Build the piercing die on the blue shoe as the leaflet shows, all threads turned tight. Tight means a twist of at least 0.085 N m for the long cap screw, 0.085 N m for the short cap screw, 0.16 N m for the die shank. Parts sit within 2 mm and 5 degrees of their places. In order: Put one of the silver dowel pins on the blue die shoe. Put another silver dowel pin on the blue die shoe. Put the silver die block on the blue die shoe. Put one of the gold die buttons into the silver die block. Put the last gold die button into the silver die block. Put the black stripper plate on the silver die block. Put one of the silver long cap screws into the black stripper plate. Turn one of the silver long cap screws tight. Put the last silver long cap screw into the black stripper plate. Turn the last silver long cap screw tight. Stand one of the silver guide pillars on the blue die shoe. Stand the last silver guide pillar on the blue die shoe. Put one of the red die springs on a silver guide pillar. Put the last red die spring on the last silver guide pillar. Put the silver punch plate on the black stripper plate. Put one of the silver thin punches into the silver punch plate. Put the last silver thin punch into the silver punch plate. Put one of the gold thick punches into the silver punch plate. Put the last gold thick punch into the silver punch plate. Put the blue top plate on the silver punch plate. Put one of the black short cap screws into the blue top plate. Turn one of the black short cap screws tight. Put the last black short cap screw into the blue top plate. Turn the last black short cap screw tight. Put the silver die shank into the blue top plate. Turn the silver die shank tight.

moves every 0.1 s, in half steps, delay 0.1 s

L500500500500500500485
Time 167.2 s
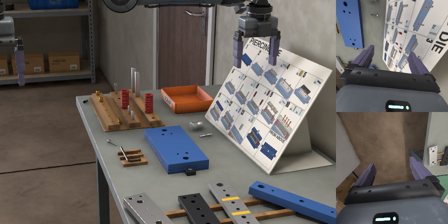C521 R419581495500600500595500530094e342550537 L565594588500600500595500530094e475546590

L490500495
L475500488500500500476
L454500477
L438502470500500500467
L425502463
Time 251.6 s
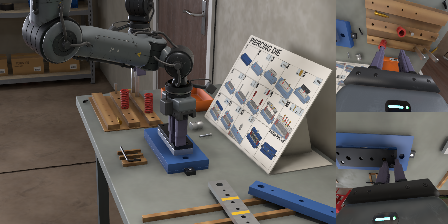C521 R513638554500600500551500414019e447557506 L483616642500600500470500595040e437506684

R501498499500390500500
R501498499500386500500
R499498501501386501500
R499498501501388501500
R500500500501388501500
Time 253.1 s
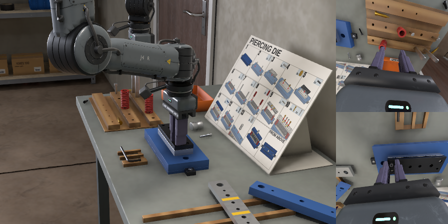C521 R513637554501600500440500580019e469558483 L483616642500600500470500595040e437506684

R503500500499388501500
R500500503499388501500
R499500501500388503500
R500500500501388501500
R501500499500388500500
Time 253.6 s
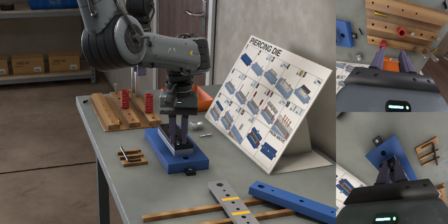C521 R513637554500600500400500495019e482554482 L484616642500600500470500595040e437506684

R500500500500388500500
R499500501499388501500
R500500500499388501500
R500498500500388500500
R501500499501388501500
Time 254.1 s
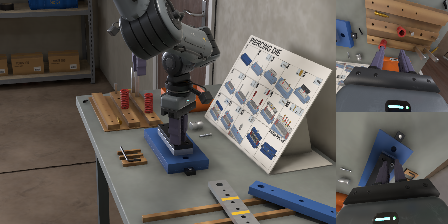C521 R513637554500600500456500410019e499547482 L484616642500600500470500595040e437506684

R500500500501386501500
R500500503500386500500
R499500501500388500500
R500500500500388500500
R501500499500396500482
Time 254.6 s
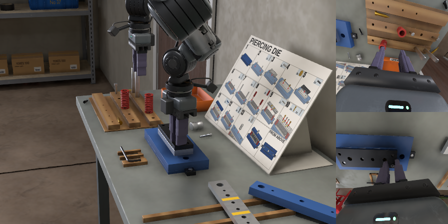C521 R513637554500600500567500426019e514536485 L483616642500600500470500595040e437506684

R500500500500434500500
hold
R499500501
hold
hold
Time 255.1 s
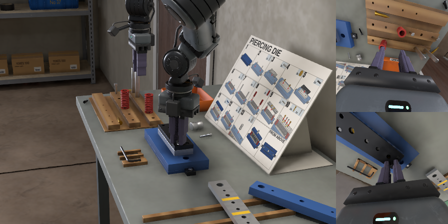C521 R513637554500600500591500458010e517534486 L483616642500600500470500595040e437506684

hold
hold
R500500503500548500500
R500500503500596500500
R500500503501612501500
R499500501501612501500
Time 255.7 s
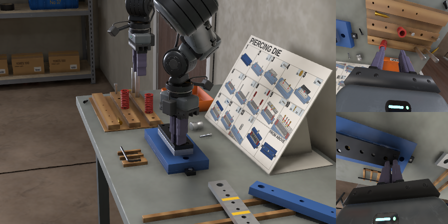C521 R513637554500600500562500422009e513537485 L484616642500600500470500595040e437506684

R499500501500614500500
R500500503500614500500
R498500504501614499500e448534491
R498500504501616499500
R498500504501616501500
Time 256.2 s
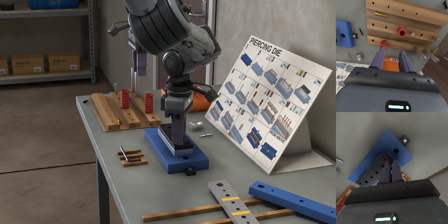C521 R513637553501600499461500408009e502545482 L484616642500600500470500595040e437506684

R498500504501614501500
R500500506503614500500
R500500506503614500500
R500500506501616499500
R500500506501616499500
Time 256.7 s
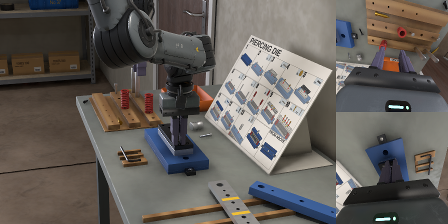C521 R513637553500600499400500490009e486553482 L483616642500600500470500595040e437506684

R501500504503614500500
R501500504503614500500
R501500504500616500500
R501500504500616500500
R503500503503614500500
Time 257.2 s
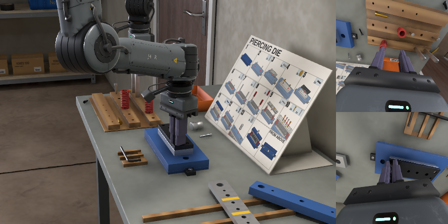C521 R513637553500600499445501583009e468558484 L483616642500600500470500595040e437506684

R503502503503614500500
R503502503501616499500
R503502503500614500500
R504502502500614500500
R503502500501614499500
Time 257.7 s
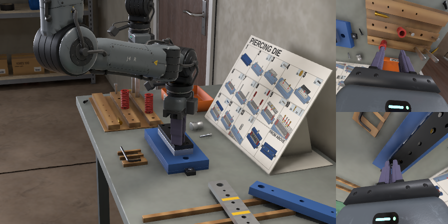C521 R513637554499600499547501588009e457559487 L483616642500600500470500595040e437506684

R503502500501616499500
R503502500500616500500
R503502500500614500500e486498523
R503502500500614500500
R500502500500614500500
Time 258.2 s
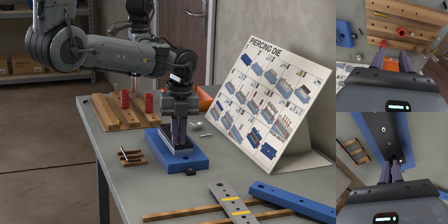C521 R513637554500600500600500500009e452559493 L483616642500600500470500595040e437506684

R500502500499614499500
R500502500500614500500
R500502500500606500510e484492547
R499502501500566500509
R499502501500524500500
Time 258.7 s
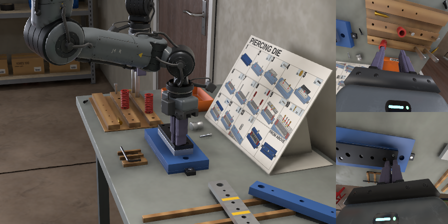C521 R513637554500600500554500416009e448557504 L484616642500600500470500595040e437506684

hold
hold
hold
R501500499500492500500
R501498499500452500500
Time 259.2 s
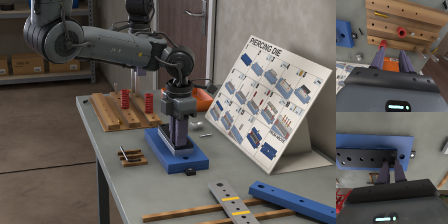C521 R513638554500600500552500414018e448557505 L484616642500600500470500595040e437506684

R500498500500410500500
R501498499500390500500
R500498500501386501500
R500500500501386501500
R500500500501388501500
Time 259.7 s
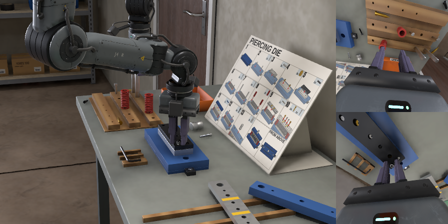C521 R513637554500600499599500485018e451558496 L484616642500600500470500595040e437506684

R500500500503388500500e516502467
R500500500503388500500
R500500497500388500500
R501498501500388500500
R501498501501388501500
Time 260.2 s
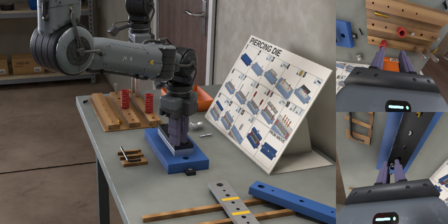C521 R513637554500600500560500580018e456559488 L483616642500600500470500595040e437506684

R500500500501388501500
R500500500501388501500
R500500500500388500500
R500500500500388500500
R500500500499388501500e553494495
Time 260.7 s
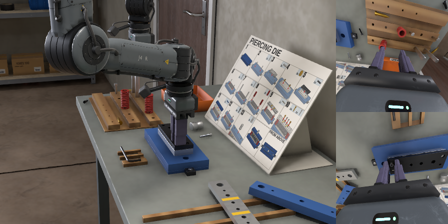C521 R513637554501600500458500591018e463558484 L484616642500600500470500595040e437506684

R501500501499388501500
R501500501500388500500
R499500501501388501500
R499500499500388503500
R501500501499388501500
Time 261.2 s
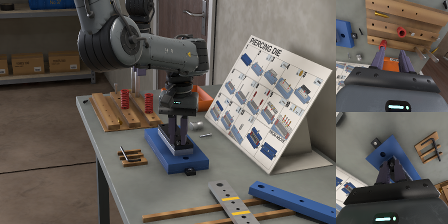C521 R513637554500600500400500495018e483554482 L483616642500600500470500595040e437506684

R501500501500388500500
R500500500500388500500
R499500499499388501500
R500500500499388501500
R501500501501388501500
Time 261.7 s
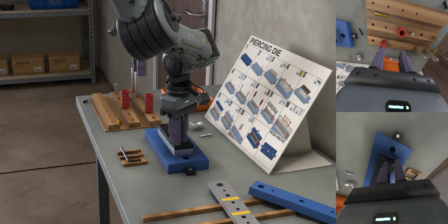C521 R513637554500600500447500415018e497548481 L484616642500600500470500595040e437506684

R501500499501388501500
R500500500500388500500
R500500503500388500500
R499500501500388500500
R500500500500386500500
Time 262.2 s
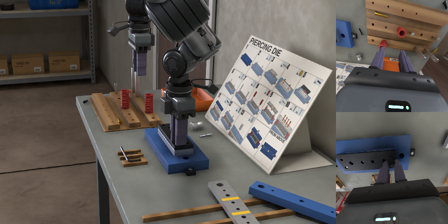C521 R513637554500600500550500413018e510540484 L483616642500600500470500595040e437506684

R500500500500394500482
R500500500500436500500
R499500501501478501500
hold
hold
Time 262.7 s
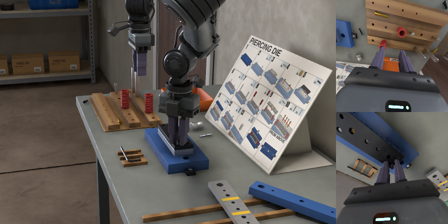C521 R513637554500600500591500458017e517534487 L483616642500600500470500595040e437506684

hold
hold
hold
R500500500500548500500
R500500500500596500500
R499500501500612500500
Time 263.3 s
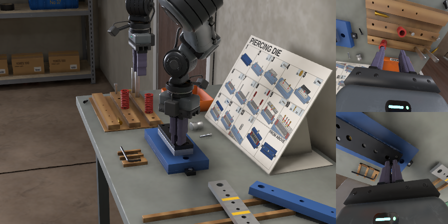C521 R513637554500600500577500437008e515535486 L484616642500600500470500595040e437506684

R499500501500614500500
R499500501500614500500
R497500503501614501500
R497500503501614501500
R498500504501614501500e445534493
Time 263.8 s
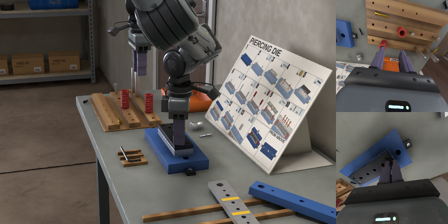C521 R513637553500600500481500402008e505543482 L484616642500600500470500595040e437506684

R498500504501614501500
R498500504500614500500
R500500506500614500500
R500500506503614500500
R500500506503614500500
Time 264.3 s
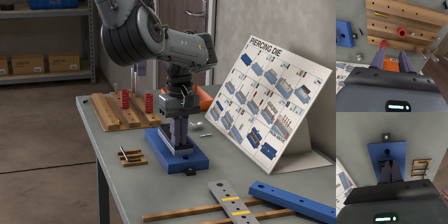C521 R513637553500600499405500470008e490552482 L483616642500600500470500595040e437506684

R500500506501614499500
R501500507501614499500
R503500506503614500500
R503500506503614500500
R503500506500614500500
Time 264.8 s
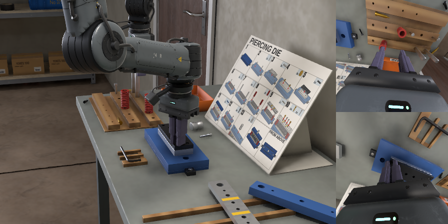C521 R513637553500600500428500569008e472557483 L483616642500600500470500595040e437506684

R504500504500616500500
R504500504501616499500
R504500504501614499500
R504500502501614499500
R504500502501614499500
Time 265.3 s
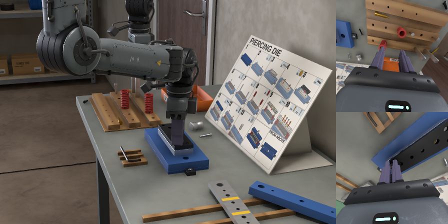C521 R513637554500600499527501596008e459559486 L483616642500600500470500595040e437506684

R504500502501614499500
R503500500501614499500
R503500500501612499500
R503500500500612500500e485498522
R501502499500612500500
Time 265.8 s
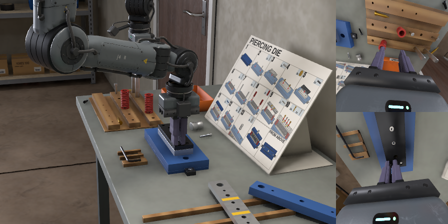C521 R513638554500600500598500521008e452559492 L483616642500600500470500595040e437506684

R501502499500612500500
R501502499500614500500
R500502500500612500500
R499502499500604500510e488492546
R499502499500564500500
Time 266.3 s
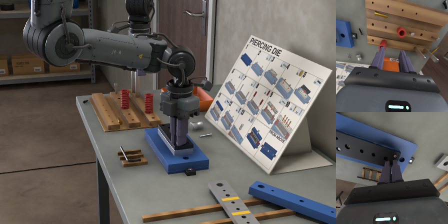C521 R513638554500600500565500424008e448557502 L484616642500600500470500595040e437506684

R497502500500522500500
hold
hold
hold
R501498501500492500500
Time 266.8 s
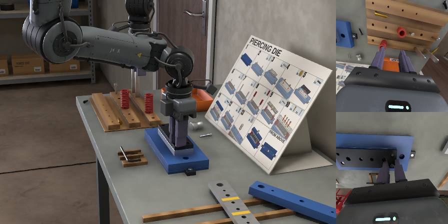C521 R513638554500600500550500413018e447557506 L483616642500600500470500595040e437506684

R501498501500452500500
R503498500500408500500
R501498499500390500500
R500498500500388500500
R499500501500386500500
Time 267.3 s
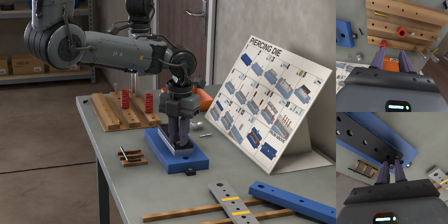C521 R513637554500600500593500464018e450558499 L484616642500600500470500595040e437506684

R500500500501386501500
R500500500501388501500
R500500500501388501500e518500470
R500500500501388501500
R501498499500388500500
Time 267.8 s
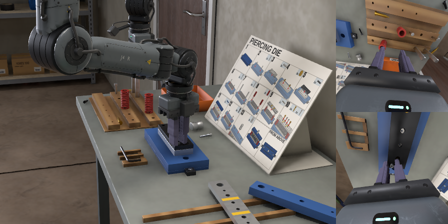C521 R513637554500600500576500565018e454559489 L483616642500600500470500595040e437506684

R500498500501388501500
R500500500501388501500
R501500501501388501500
R500500500500388500500
R500500500500388500500
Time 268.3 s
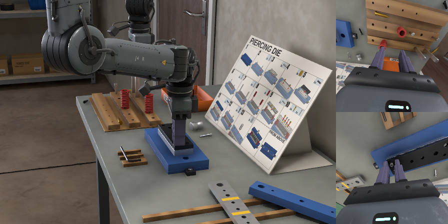C521 R513637554500600500468500595018e463558484 L484616642500600500470500595040e437506684

R500500500500388500500e551494494
R501500501501388501500
R501500499499388501500
R500500500499388501500
R500500500499388501500
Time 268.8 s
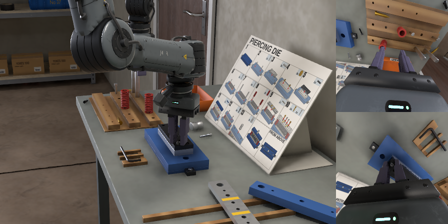C521 R513637554501600500404501527018e475556482 L484616642500600500470500595040e437506684

R501500501501388501500
R500500500501388501500
R500500500500388500500
R499500501500388500500
R500500500499388501500
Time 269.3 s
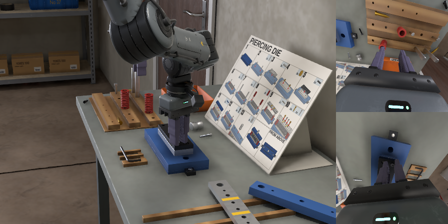C521 R513637554501600500430501428018e493550481 L484616642500600500470500595040e437506684

R500500500499388501500
R501500501500388500500
R500500500500388500500
R500500500501388501500
R500500500501388501500
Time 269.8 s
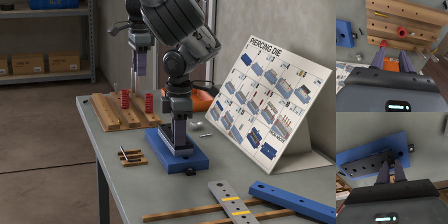C521 R513637554500600500530500405018e507541483 L483616642500600500470500595040e437506684

R500500500500388500500
R499500501500394500482
R499498501500434500500
R500498500500478500500
R500500500
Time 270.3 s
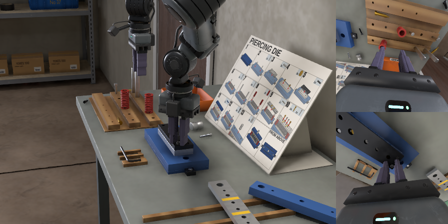C521 R513637554500600500591500458018e517534487 L484616642500600500470500595040e437506684

hold
hold
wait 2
R499502501500548500500
R499502501500596500500
R499502501500612500500
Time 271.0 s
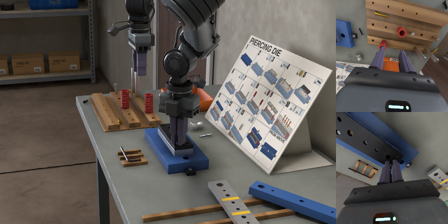C521 R513637554500600500584500445009e515535486 L484616642500600500470500595040e437506684

R499502501500614500500
R499502501500616500500
R500502503500614500500
R498502504500614500500
R498502504501614499500e444534492
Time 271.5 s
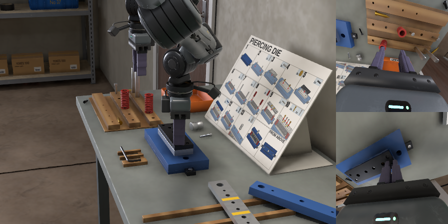C521 R513637553500600499482499402009e503545482 L484616642500600500470500595040e437506684

R498502504501616499500
R498502504501616501500
R500502506501614501500
R500502506503614500500
R500502506501616499500
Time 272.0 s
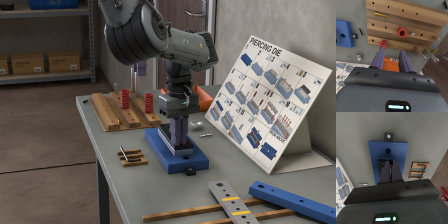C521 R513637553500600499409500459009e490551482 L483616642500600500470500595040e437506684

R500502506501616499500
R500502506503614500500
R501502504503614500500
R503502506500616500500
R503502506500616500500
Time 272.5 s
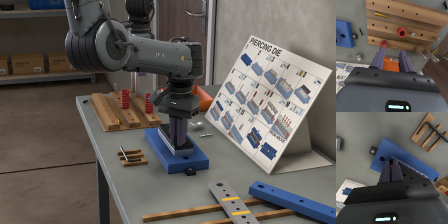C521 R513637553500600500428500569009e468558484 L483616642500600500470500595040e437506684

R503502503501614499500
R503502503501614499500
R503502503501616499500
R503502503501616499500
R504502502501616499500
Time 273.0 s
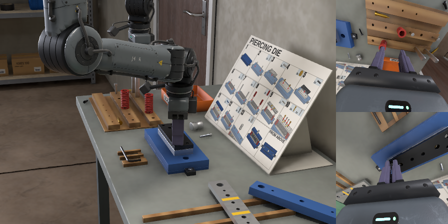C521 R513637554500600499516501599009e459559486 L483616642500600500470500595040e437506684

R504502502501614499500
R503502500501614499500
R503502500500616500500e482500522
R503502500500616500500
R501502501500616500500
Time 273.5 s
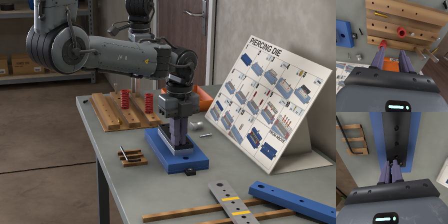C521 R513637554500600500595500532009e453559491 L483616642500600500470500595040e437506684

R501502501500614500500
R501502501500614500500
R501502501500616500500e484492545
R501502501500610500500
R500502500500568500500
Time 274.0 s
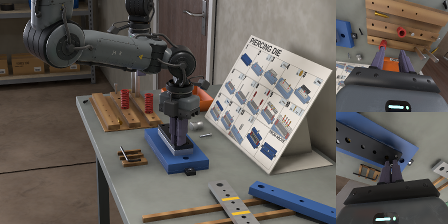C521 R513637554500600500566500425009e448557504 L484616642500600500470500595040e437506684

R497502500500524500500
R497502500
hold
R497502500500500500510
hold
hold
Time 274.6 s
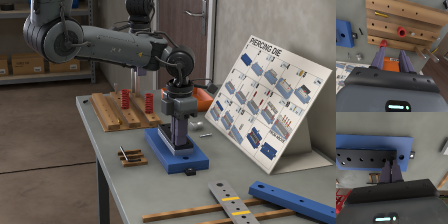C521 R513637554501600500550500413009e447557506 L484616642500600500470500595040e437506684

hold
R500498500 L501500499500500500497
R503484497500496500500 L513506488500500500497
R503470494500488500500 L527512476
R508468482500460500500 L541520459500498500500
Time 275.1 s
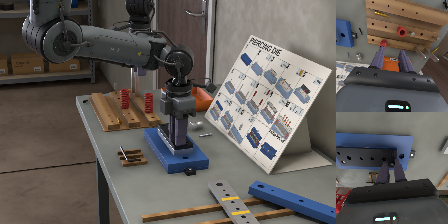C521 R513636554500600500551500414019e447557505 L484617641500600500470500595040e438507684

R510472469500432500504 L553526451
R512474457499410501500 L565532438
R512474454500398500505 L572536431
R513474452501394501500 L578538428500498500500e581538431
R513476452501394501500 L578536428
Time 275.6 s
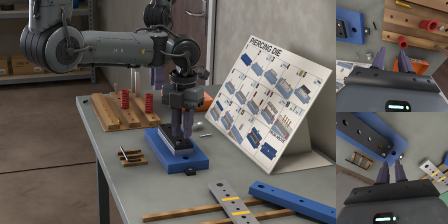C521 R516628545501600500593499464024e450558489 L500624627500600500469500595037e454517672

R516474453500392500500 L578536428
R513474452500392500500 L575536431501498499500
R512474451500392500500 L569534437
R512474454500394500500 L562528443
R512476454500394500500 L550522454500498500500
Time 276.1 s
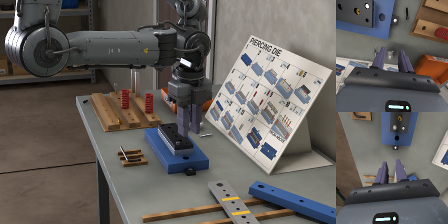C521 R519621532500600500579500561024e444557481 L520634607500600500467500595037e473526649

R515476454500392500500 L540518464
R513474452499392501500 L528514474
R513474452499394501500e488500543 L519508482e517498471
R512476457500400500500e492500551 L510504493
R512478462500408500500e498500548
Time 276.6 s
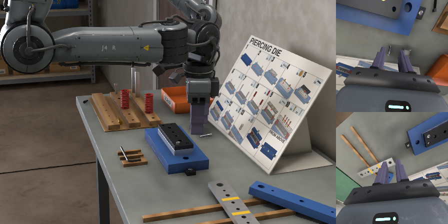C521 R523614519500600500489500599024e439557487 L530639598500600500467500594037e480528633

R508482468499422501500e503500538
R508486473499440501500
R505490482499458501500
R503494489500472500500
hold
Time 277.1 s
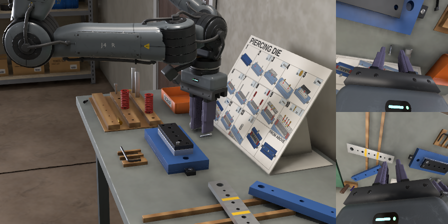C521 R525609510500600500430500572024e439557498 L530639598500600500467500594037e480528633

R501498499
R501498499500500500500
R500500500
L500502500500500500483
L500512500500504500500
